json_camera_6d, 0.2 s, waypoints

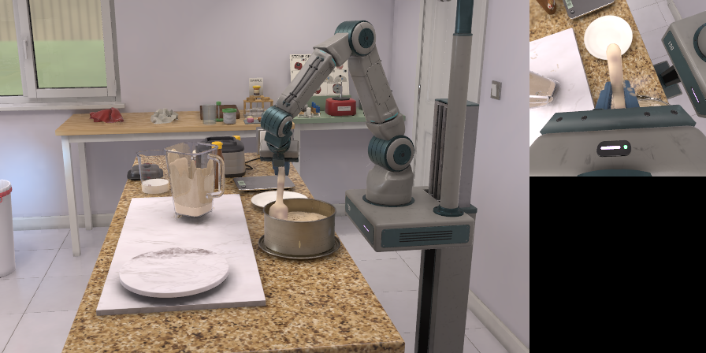R 51 -18 1821, 9 59 81, 99 3 -13, 20. Base. Camera 669, -1 -96 -27
{"arm": {"position": [0.051, -0.018, 1.821], "rotation": [0.100, -0.809, 0.579, 0.991, 0.031, -0.129], "gripper": 0.020}, "base": [0.000, 0.000, 0.000]}

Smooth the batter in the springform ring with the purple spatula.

{"arm": {"position": [0.129, -0.019, 1.824], "rotation": [0.501, -0.762, 0.409, 0.766, 0.170, -0.620], "gripper": 0.000}, "base": [0.000, 0.000, 0.000]}
